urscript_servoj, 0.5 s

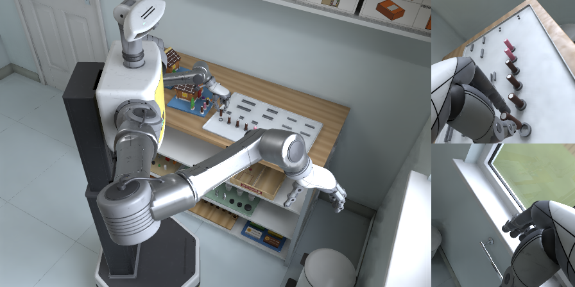R joints 78 108 -66 127 86 -61 46, 543 -444 495, 0 0 -100, 100 0 0, 104, tips 9 -10 133, 25 112 135, 7 113 135, -11 113 131. L joints -26 34 12 127 47 -62 -14, 372 457 71, 5 -2 -100, -96 28 -5, 2, tips 16 -36 134, 18 -61 135, 7 -47 69, -11 -45 61. Torso joints 842. Base. Camera 251 -1039 1265, 5 72 -69, 100 -3 4
servoj([1.3650, 1.8767, -1.1493, 2.2238, 1.4965, -1.0676, 0.7969]) # right
rq_move(0) # right
set_thumb([0.009, -0.010, 0.133]) # right
set_index([0.025, 0.112, 0.135]) # right
set_middle([0.007, 0.113, 0.135]) # right
set_ring([-0.011, 0.113, 0.131]) # right
servoj([-0.4621, 0.5855, 0.2051, 2.2125, 0.8155, -1.0804, -0.2381]) # left
rq_move(250) # left
set_thumb([0.016, -0.036, 0.134]) # left
set_index([0.018, -0.061, 0.135]) # left
set_middle([0.007, -0.047, 0.069]) # left
set_ring([-0.011, -0.045, 0.061]) # left
set_torso([0.842])
set_base([0.000, 0.000, 0.0000])

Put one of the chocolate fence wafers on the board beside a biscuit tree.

servoj([1.3655, 1.8784, -1.1487, 2.2254, 1.4970, -1.0675, 0.7972]) # right
servoj([-0.5607, 0.6099, 0.3166, 2.2817, 0.8691, -1.0868, -0.1970]) # left
rq_move(254) # left
set_thumb([0.017, -0.047, 0.131]) # left
set_index([0.019, -0.049, 0.131]) # left
set_middle([0.007, -0.048, 0.068]) # left
set_ring([-0.011, -0.047, 0.060]) # left
set_base([0.000, 0.000, 0.0003])
